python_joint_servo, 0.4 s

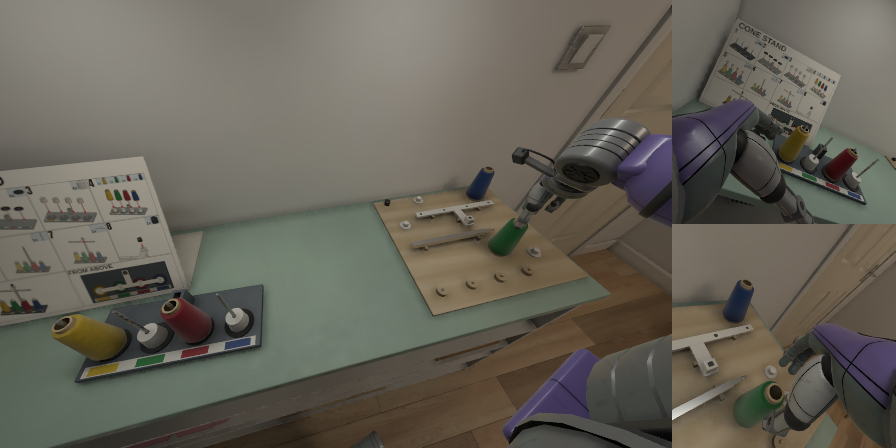R joints 118 117 -97 120 50 -78 85, 279 -597 137, 0 0 -100, 24 -97 0, 62, tips 15 8 125, 24 87 126, 6 84 126, -10 41 66. L joints 136 120 -118 105 146 -56 -15, 336 395 176, 6 -86 -50, -100 -7 0, 96, tips 15 12 123, 21 -106 124, 4 -106 125, -13 -107 122. Torso joints 406. Base. Head -29 46. Camera 165 -39 488, 61 -34 -72, -48 -87 0
right.servo_j([2.051, 2.047, -1.689, 2.090, 0.866, -1.363, 1.478])
right.gripper.move(0.062)
right.move_thumb(0.015, 0.008, 0.125)
right.move_index(0.024, 0.087, 0.126)
right.move_middle(0.006, 0.084, 0.126)
right.move_ring(-0.010, 0.041, 0.066)
left.servo_j([2.373, 2.089, -2.064, 1.825, 2.556, -0.972, -0.263])
left.gripper.move(0.096)
left.move_thumb(0.015, 0.012, 0.123)
left.move_index(0.021, -0.106, 0.124)
left.move_middle(0.004, -0.106, 0.125)
left.move_ring(-0.013, -0.107, 0.122)
torso.move(0.406)
base.move(0.000, 0.000, 0.000)
head.move(-0.506, 0.800)

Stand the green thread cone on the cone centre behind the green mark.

right.servo_j([2.021, 2.027, -1.778, 2.074, 0.804, -1.282, 1.555])
right.gripper.move(0.050)
right.move_thumb(0.015, 0.014, 0.125)
right.move_index(0.024, 0.082, 0.126)
right.move_middle(0.006, 0.076, 0.126)
head.move(-0.503, 0.799)
